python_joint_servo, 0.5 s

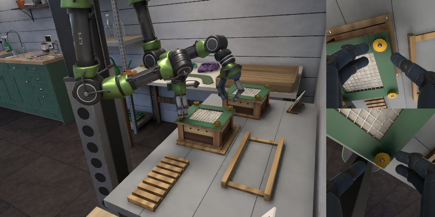R joints -20 -13 119 42 -107 95, 321 -61 141, -1 0 -100, 46 -89 -1, 44, tips 0 -31 145, 12 30 147, -12 30 147. L joints -19 4 106 9 -70 167, 517 51 164, 0 0 -100, 85 -53 0, 32, tips 0 24 144, 12 -25 145, -12 -25 145. Torso joints 788. Base. Camera 564 -938 565, -31 86 -40, 95 30 -10
right.servo_j([-0.340, -0.231, 2.081, 0.736, -1.872, 1.660])
right.gripper.move(0.044)
right.move_thumb(0.000, -0.031, 0.145)
right.move_index(0.012, 0.030, 0.147)
right.move_middle(-0.012, 0.030, 0.147)
left.servo_j([-0.336, 0.068, 1.845, 0.158, -1.230, 2.917])
left.gripper.move(0.032)
left.move_thumb(0.000, 0.024, 0.144)
left.move_index(0.012, -0.025, 0.145)
left.move_middle(-0.012, -0.025, 0.145)
torso.move(0.788)
base.move(0.000, 0.000, 0.000)

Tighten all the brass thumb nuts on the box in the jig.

right.servo_j([-0.339, -0.232, 2.083, 0.737, -1.874, 1.662])
right.move_thumb(0.000, -0.031, 0.146)
right.move_middle(-0.012, 0.031, 0.147)
left.servo_j([-0.337, 0.058, 1.789, 0.143, -1.162, 2.935])
left.gripper.move(0.045)
left.move_thumb(0.000, 0.031, 0.145)
left.move_index(0.012, -0.031, 0.147)
left.move_middle(-0.012, -0.031, 0.147)
